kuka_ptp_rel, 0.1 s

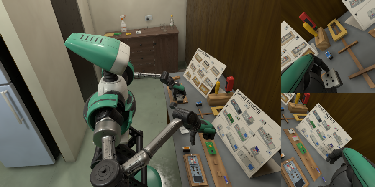R joints 121 87 -106 130 -94 63 -159, 412 -252 316, 1 0 -100, 91 41 1, 66, tips 16 6 125, 23 87 126, 6 87 126, -10 40 66, -21 39 60. L joints -14 58 3 123 34 -64 38, 422 347 108, 1 1 -100, -99 -12 -1, 25, tips 15 -19 124, 16 -73 125, 7 -45 62, -10 -43 56, -22 -42 51. Torso joints 325. Base. Camera 213 -852 993, -6 83 -56, 99 0 -10

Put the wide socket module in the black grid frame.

R: GRIP(66.4)
L: PTP_REL {A1 -3.04, A2 1.20, A3 4.35, A4 -3.12, A5 4.98, A6 2.79, A7 -5.48}
L: GRIP(9.9)
